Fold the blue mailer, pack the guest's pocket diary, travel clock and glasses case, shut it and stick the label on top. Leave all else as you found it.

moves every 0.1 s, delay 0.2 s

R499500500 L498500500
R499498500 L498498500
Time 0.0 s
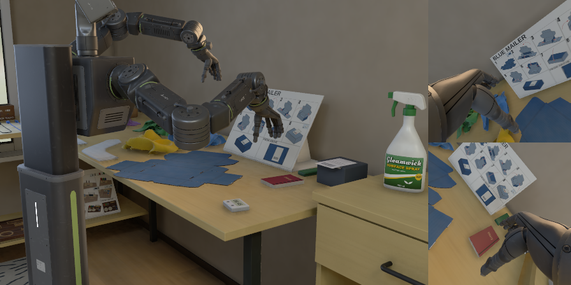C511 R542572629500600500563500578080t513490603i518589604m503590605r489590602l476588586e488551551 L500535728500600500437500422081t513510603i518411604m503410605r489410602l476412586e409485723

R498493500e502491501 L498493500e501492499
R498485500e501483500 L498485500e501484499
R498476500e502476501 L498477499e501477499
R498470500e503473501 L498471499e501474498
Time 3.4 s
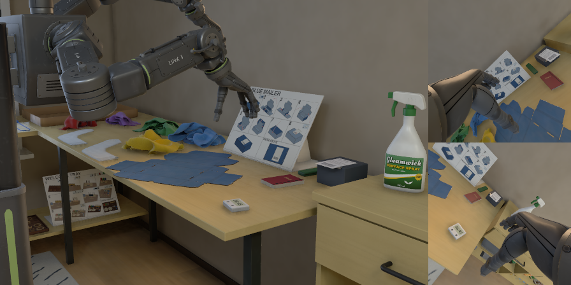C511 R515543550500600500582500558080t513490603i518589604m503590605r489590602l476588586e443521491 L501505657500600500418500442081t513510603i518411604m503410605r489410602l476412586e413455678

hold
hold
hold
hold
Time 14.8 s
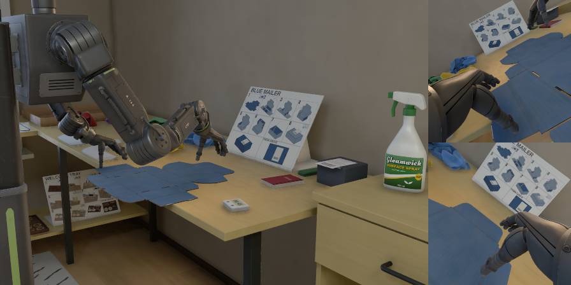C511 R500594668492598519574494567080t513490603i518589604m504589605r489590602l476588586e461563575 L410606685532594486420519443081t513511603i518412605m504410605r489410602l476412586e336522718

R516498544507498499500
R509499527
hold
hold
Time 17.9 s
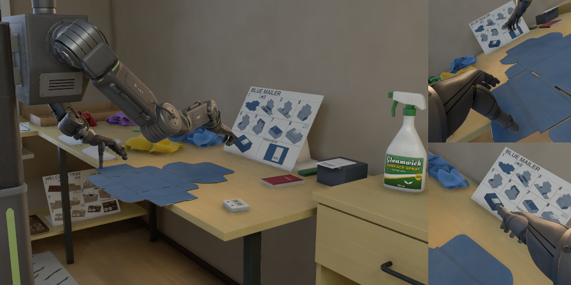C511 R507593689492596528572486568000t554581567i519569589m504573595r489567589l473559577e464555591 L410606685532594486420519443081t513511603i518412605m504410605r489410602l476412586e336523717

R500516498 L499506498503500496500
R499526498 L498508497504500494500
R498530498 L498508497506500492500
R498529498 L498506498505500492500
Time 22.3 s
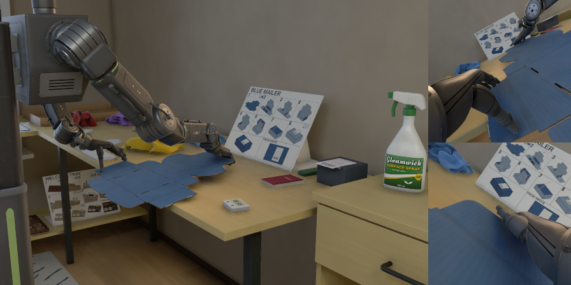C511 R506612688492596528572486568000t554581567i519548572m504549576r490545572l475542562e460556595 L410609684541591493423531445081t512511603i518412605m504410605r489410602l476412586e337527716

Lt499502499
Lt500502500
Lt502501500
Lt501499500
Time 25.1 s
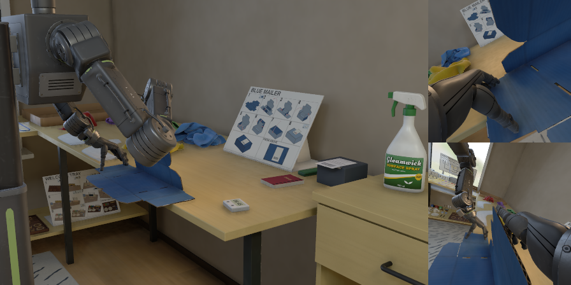C511 R434565639455586525481464591000t554581567i518549574m504550578r490546574l475543564e464557535 L411610685522595480419507442081t513510603i518412605m503410605r489410602l476412586e339523718

R462539475502485503500 Lm498503501
R468536479501492502500i501500500
R476529484i501501500 Lt501493502r500502501
R486518490
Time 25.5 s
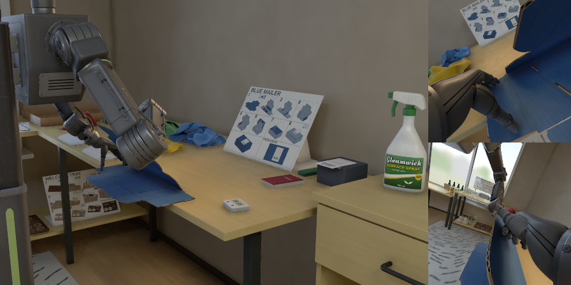C511 R419578629446583517462458582000t554581567i518548574m504550578r490546574l475543564e458558529 L411610685522595480419507442081t513510603i518412605m503410605r489411602l476412586e339523718

Lm499503501
Lr500502501
Lm499504501
R500502500 Lt501494502
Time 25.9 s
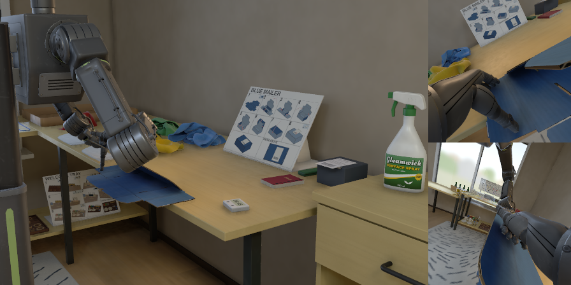C511 R415583625446582517461458582000t554581567i519549574m504550578r490546574l475543564e456558527 L411610685523595480419507442081t513510604i518412605m503410605r489410602l476412586e339523718

Lr500501501
hold
hold
L500505499500500500500t500495501r500501500
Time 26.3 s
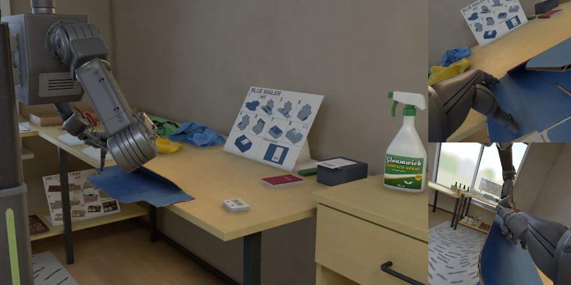C511 R415584625446582516461458582000t554581567i519549574m504550578r490546574l475543564e456559527 L411610685523595480419507442081t513510604i518412605m503410605r489411603l476412586e339523718

Lm500503500
R500502500
hold
R500502500m500500499 Lr500501500
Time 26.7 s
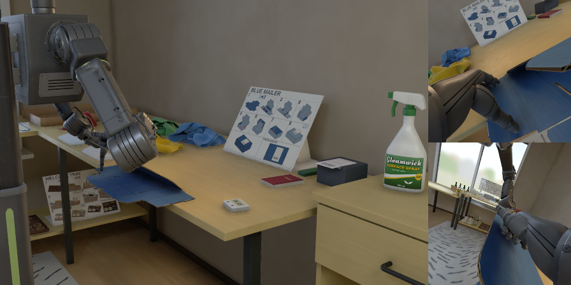C511 R415584625446582516461458582000t554581567i519549574m504550578r490546574l475543564e456559527 L410610685522595480419507442081t513510603i518412605m503411605r490411602l476412586e339523718

R500502500 Lr499500500
hold
Lt499495502
Rm499500501
hold
Lt499495501m501502501
R501499501
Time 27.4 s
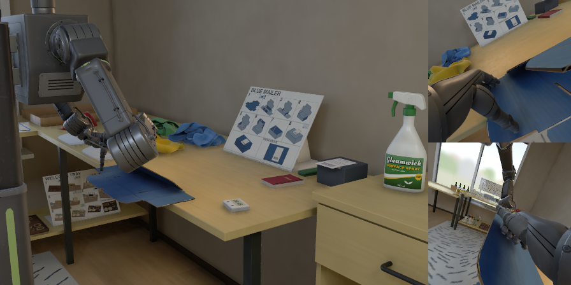C511 R415584625446582516461458582000t554581567i519549574m504550577r490546574l475543564e456559527 L411610685522595480419507442081t513510603i518412605m503411605r489410602l476412586e339523718

R509488506 Lr500499500
R519475514500503500500m501500500
R533463522498510499500
R543457528497518497500i500499500e518497517 Lt499495501
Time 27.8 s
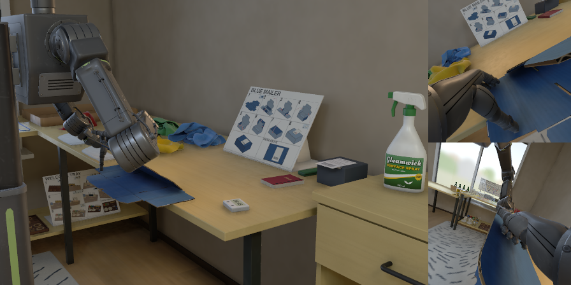C511 R417580627446582517462458582000t554581567i519549574m504550578r490546574l475543564e458558529 L410610685522595480419507442081t513510603i518412605m503410605r489410602l476412586e339523718

R549459531495526496500 Lr500501500
R551465533494531495500 Lt499494501
R554472535493535495500
R558479537493536496500
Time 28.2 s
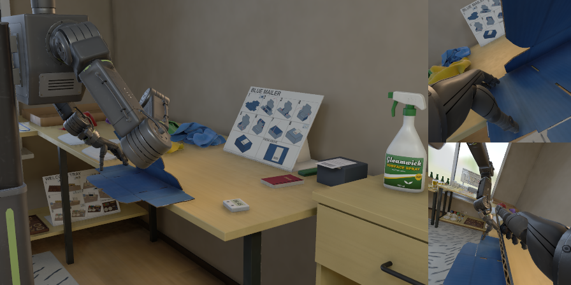C511 R434565639455586525484465592000t554581567i519549574m504550578r490546574l475543564e464558536 L410610685522595480419507442081t513510603i518412605m503411605r489410602l476412586e339523718

R563488540493535496500 Lt499493501
R566496542493532497500
R567505544494527497500 Lt498495501
R566510542495521498500 L501505500t498497500m500503501
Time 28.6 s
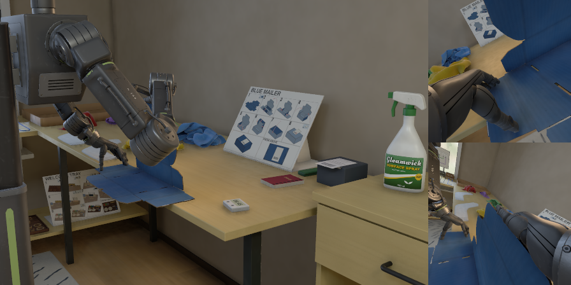C511 R456560653471590532522473594000t554581567i519549574m504550578r490546574l475543564e467560550 L410610685522595480419506442081t513509603i518412605m503410605r490410602l476412586e339523718

R564504531496516498500
R560494513497511498500 Lm500503501
R550489480
R541490449500502499500 L500503499
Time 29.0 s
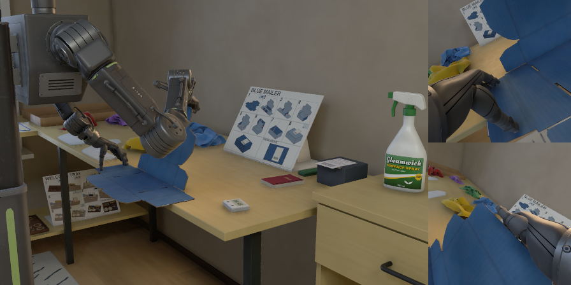C511 R479560666479592532541478588000t554581567i519549574m504550578r490546574l475543564e471557562 L410610685522595480419506442081t514510603i518412605m504411605r490410602l476412586e339523718

R534492429 L500493499t497495501
R530494422500498499500e499480430 L500482498
R520499421498494497500 L501470498502501498500t499499501m499500500
R508506421495490495500 L501466497505504497500t501503500m500498499
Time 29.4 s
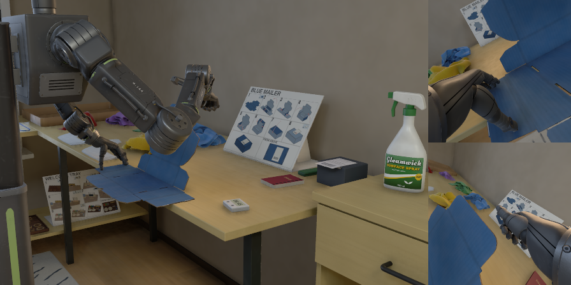C511 R493557645481593533543478588000t554581567i519549574m504550578r490546574l475543564e474551543 L411608685522595480419506442081t511507603i518412605m504412606r490410602l476412586e337521718

R490516424490485491500 L503469494511510493500t502504499
R478523429487481489500 L504475490516515490500
R473524439486480489500 L505480488520519488500t501502500
R476521451488483491500 L506483488521520488500e499500499
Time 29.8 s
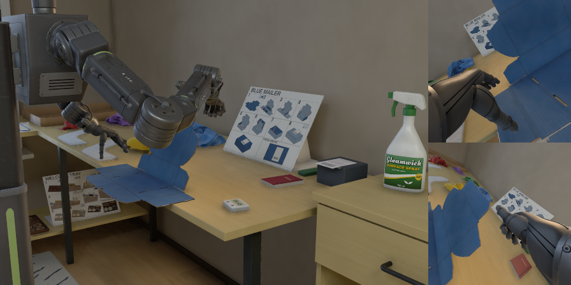C511 R493561618486597522526482595000t554581567i519549574m504550578r490546574l475543564e469539518 L412596683527596488414518452081t513510603i518412605m503411605r489410602l476412586e333517718

R484514470492489495500 L506485488520519488500e500498501
R492508486 L505488490517516489500
L502493493511510493500
L501498497
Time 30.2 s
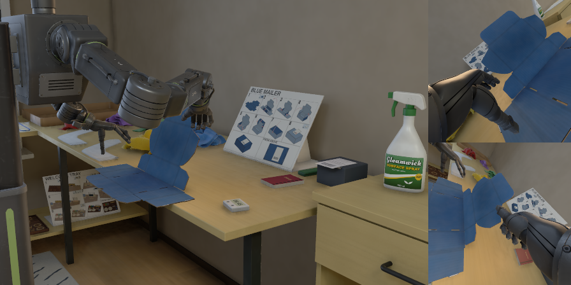C511 R488566605493599510510491599000t554581567i519549574m504550578r490546574l475543564e466528507 L415590680539592505410539480081t513511603i518412605m504411605r489410602l476412586e333517718

hold
hold
hold
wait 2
R498501499 L498501500
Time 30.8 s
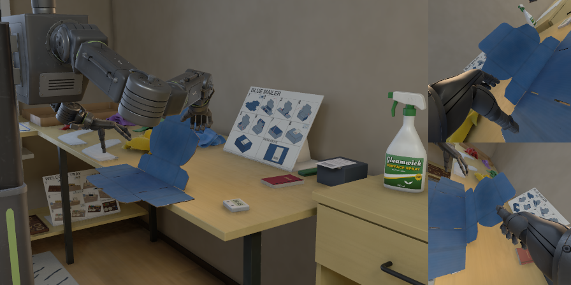C511 R488566604492599509510491599000t554581567i519549574m504550578r490546574l475543564e466528507 L415589679542591507411542485081t513511603i518412605m504411605r489410602l476412586e333518718

hold
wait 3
Rt503497501i500502503
Rt514479511i499511515m500505505r500502503l500500501
Rt512448525i499529523m500522516r500512514l500505510
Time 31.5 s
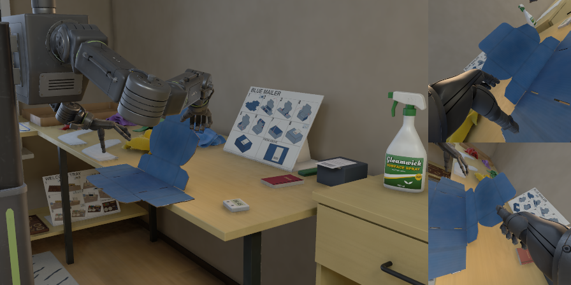C511 R487566604492599509510491599000t554581567i519549574m504550578r490546574l475543564e466528507 L415589679542591507411542485081t513511603i518412605m504411605r489410602l476412586e333517718

Rt489421530i499550515m499547516r500537521l499523521
Rt453411516i499547504m499552508r500555513l498549515
Rt450434501i499533493m499534499r500551500l499552500
Rt462462489i500515493m500518494l500540485
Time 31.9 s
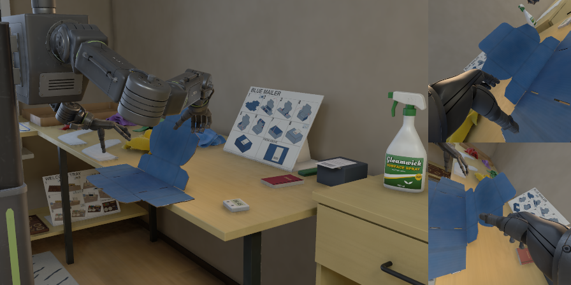C511 R487566604492599509510491599049t561522596i518587598m504581596r490568594l474555581e466528507 L415589679542591507411542485081t513511603i518412605m504411605r489410602l476412586e333517718

Ri500506496m500508496r500513494l502516489
Rl501506494
Rl500503496
Rm500501500 B492501499
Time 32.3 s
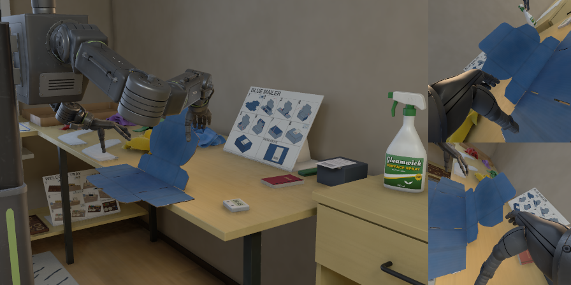C511 R487566604492599509510491599080t514470590i518610590m504609591r490610589l474603573e466528507 L415589679542591507411542485081t513511603i518412605m504411605r489410602l476412586e333517718

Rt498500499 B478502498
Rt499500499l500501500 B462502498
B452503497
L495500497 B448504497
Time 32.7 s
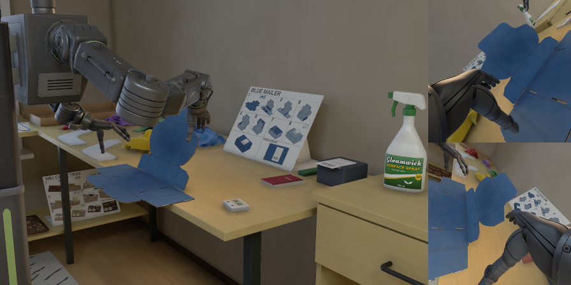C511 R483567602491599509510492599080t512469589i518610590m504611591r490611588l474605569e458527502 L411589677541591507410542485081t513511603i518412605m504411605r489410602l476412586e325517713

B452504497
B463503497
B478501498
hold
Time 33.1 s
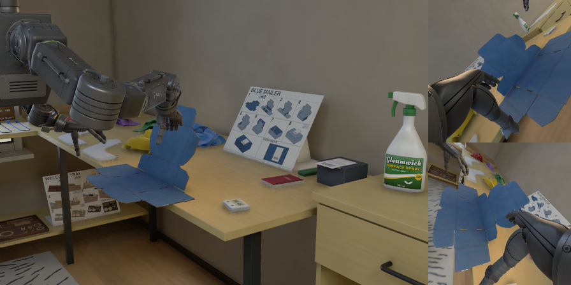C511 R463566588493599510511491599080t512469588i518610590m504611591r490611588l474604571e440528491 L391589664542590507411543486081t513511603i518412605m504411605r489410602l476412586e310518704

R505503502
hold
hold
hold
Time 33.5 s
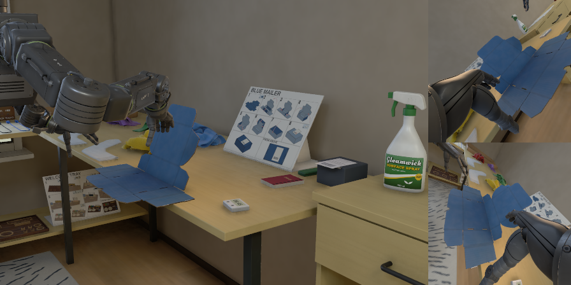C511 R462566587492599510511491599080t512469588i518610590m504611591r490611588l474604571e439528490 L390589663542591506410542486081t513511603i518412605m504411605r489410602l476412586e308518703

R493505513500495499500t500502503i500498502m500498502r500497502l501497503 L500505486500501497500t500493501i500502500m500502500r500502500l500501501
R492512529499489498500t500507507i500492506m500492506r500491507l502493508 L506511474501503495500t500488501i500508501m500508500r500508500l500505503
R490518547498484497500t500511509i500488509m500488509r500487509l502489511 L512517462501505493500t500485501i500512500m500512500r500512500l500509504
R488520555497480496500t500510508i500488509m500488509r500487509l501489510 L515521456501505492500t500487500i500508499m500512500r500512500l500509504
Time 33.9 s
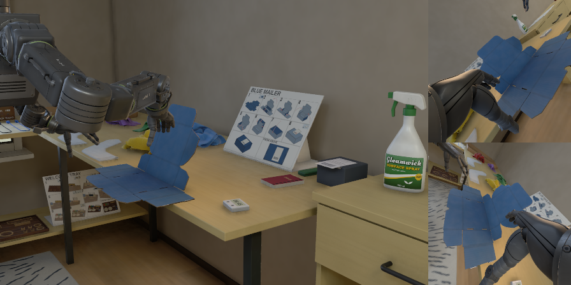C511 R460567589492599509508492599080t512470590i518609591m504610592r490610589l475602573e440534494 L390590660543590506411544487081t513507604i518414605m504412605r490412602l476413586e312521703

R485521560497479496500i500489508m500488508r500487508l500489508 L515524455500505493500t500488500m500512500r500512500l501508503e541543488
R483521560498478495500t501504503i500488507m500488507r500488505l500491506e521523566 L515526458500504494500t500493500i500505499m500512500r500512500l501509502e534542484
R483521560498478495500t500504502i500485505m500487504r500488503l500490505e523510563 L515528465t500494500m500505500r500505500l500509501e525538481
R484522558498479496500t500506503i500485503m500488502r500489501e522502562 L516529471i500506500m500505500r500505500
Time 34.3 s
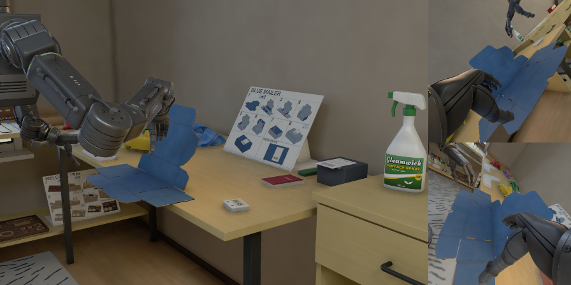C511 R456574609495600504484496599080t512481599i518596601m504595602r490594600l476589585e446548517 L396597646551586505415552493053t513491604i518425605m504427605r490427602l477423591e325536699

R487527552498481496500t500508504m500488500r500488501l500495502 L515529476i500505500m500503500l500504500
R489533543499484497500t500510504i500495500m500495500r500494500l500498501 L514526480i500501500m500501500
R492540528500490498500t500513503i500496500m500495500r500495500l500497502 L509518487t500491499i500505500m500502500l500501500
R495544514501495499500t500512501m500496500 Lt500499500i500501500m500501500
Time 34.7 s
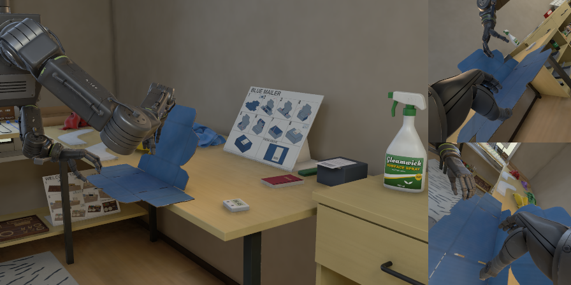C511 R451583629499600499459500591079t512488603i518579605m504580605r490579602l476580589e451550538 L403607636553585504416553494042t513487604i518432605m504433605r490433602l477432592e333548692

R498547503t500505501m500498500 Lt500493499i500505500m500503500
R499547499501500499500t500511502i500492500m500495500 L499501499t500505500i500501500m500501500
R500541498t500502500i500499500m500499500 Li499500500
R500533499t500500499i500501500 Li500499500m500499500
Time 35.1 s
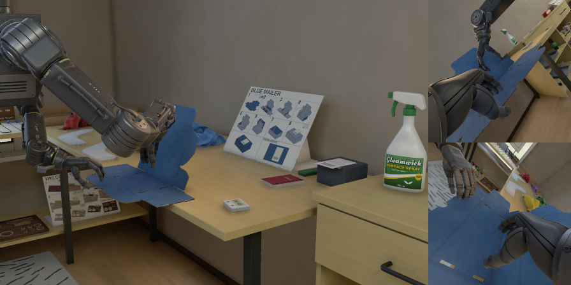C511 R449598634500600499453501588064t512499605i518576605m504577605r490576602l476578591e447555543 L404610633553585504416553494034t513482604i518435605m504435605r490434602l477432592e334550691

R500526499 Li500499500
R499521499t500499499
R500513499t500507500i500496500m500498500
Rt501519500i500490500m499496500
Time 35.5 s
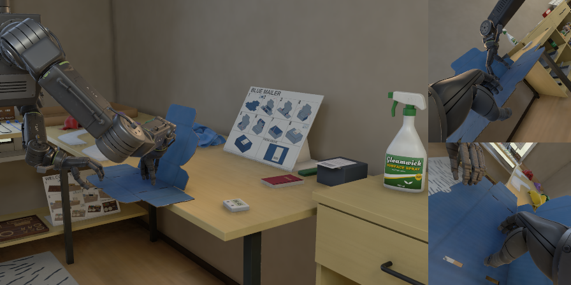C511 R449610634500600499453501588061t512501605i518575605m504575605r490576602l476577591e444557544 L404610633553585504416553494040t513487604i517435605m504434605r490434602l477432592e334550691

Rt500501500i500501500m499502501
hold
Ri500502500
hold
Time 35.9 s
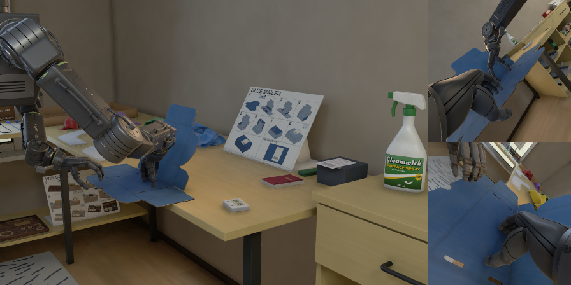C511 R449610634501600500453500588058t512503605i518574605m504574605r490576602l476577591e444557544 L404610633553585504416553494040t513487604i518435605m504434605r490434602l477432592e335550691

Rm499503501
Ri500503500m499504501 L501501500
Rt501500500
hold
Rm499505501
Ri500503500
Rt501499500
hold
Ri500503500 L504504500
Rm499506502 L510511500
Rt501498500i500504500 L516510502500498500500
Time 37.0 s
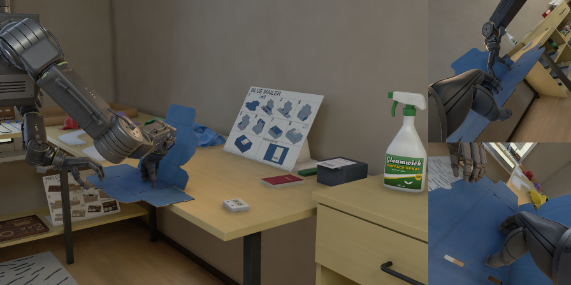C511 R449610634501600501453500588058t512504604i518575605m504575605r490576602l476577591e444557544 L404610633553585504416553494040t513487604i518435605m504434605r490434602l477432592e335550690

L519500507500494502500
L518485509500491503500
Ri500498500 L514474509500489505500
Ri500497500m498507502 L514469509499491506500t499498500e499493506
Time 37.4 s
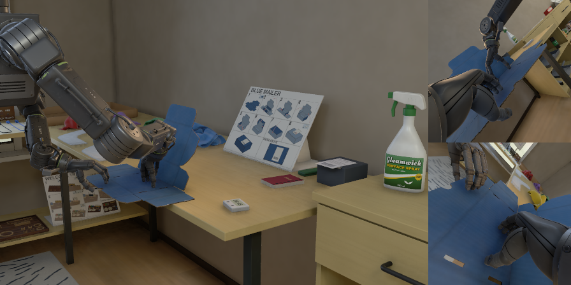C511 R449610634501600501453500588060t513503604i518579605m504574605r490576602l476577591e444557544 L410612635552585506415552490040t513487604i518435605m504434605r490434602l477432592e338551689

Rm499508501 L517469511499495508500
R499509498 L523472513498498509500t499491500
L528478516498500509500t499489500
Rt501497500m500508501 L531487518499500508500t500488500
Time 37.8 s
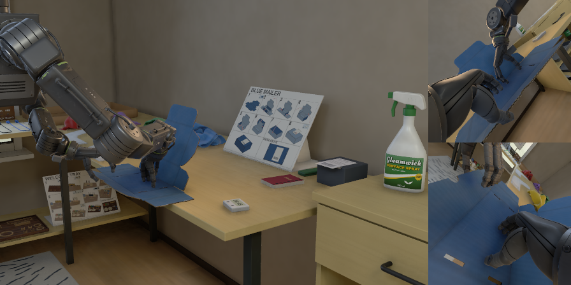C511 R449610634501600501453500588059t513504604i518576605m502574605r490576602l476577591e444557544 L415601638544589509413545481047t513494604i518435605m504434605r490434602l477432592e339548692

L532495520499500507500t500488500e520483509
Rm501509502 L530502519t499487500e518487506
Ri500499500 L527508518
L519509513t499489499
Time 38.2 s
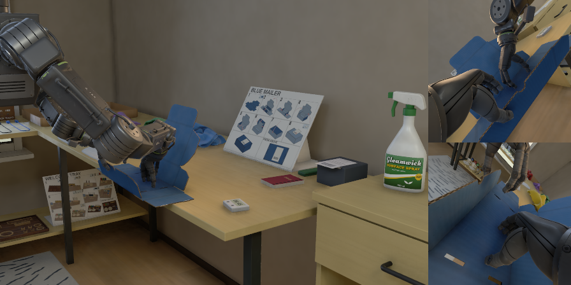C511 R449610634501600501453500588059t512504605i517576605m502575605r490576602l476577591e444557544 L425597645535593507409536480043t513490605i518434605m504434605r490434602l477432592e345542695

L511506507
Rm501509501 L499500501
Rt500496499 L485495495t500493499
Rm501510501 L472494494501500499500
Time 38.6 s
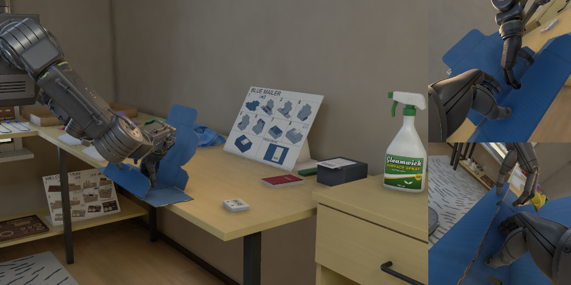C511 R450610634501600501453499588059t513504605i518576605m503575605r490576602l476577591e444557544 L430599648534594507408534480038t513485605i518435605m504434605r490434602l477432592e347542695

Rm501510501 L462496497501500497500t499497499e472497506
L458501503501500495500t499500500e465495507
Rt500498500 L457507509501500494500t498501500e461494506
L461510515501500494500t499503500e460491506
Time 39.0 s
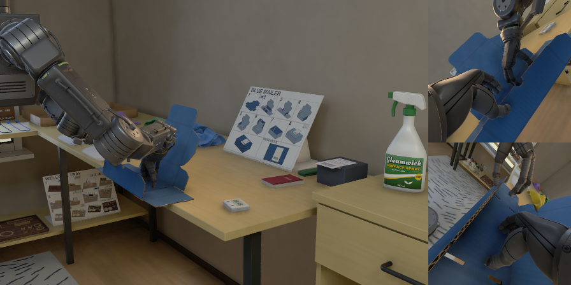C511 R450610634501600502453499588062t513502604i518576605m503576605r490576602l476577591e444557544 L421596647536593508409537481033t513480604i518435605m504434605r490434602l477432592e338542697

Rt500498501m502509502 L466510520501500495500t499505500e463487506
Rt500499501 L476508518t500505500
L486505511
Rt499499500
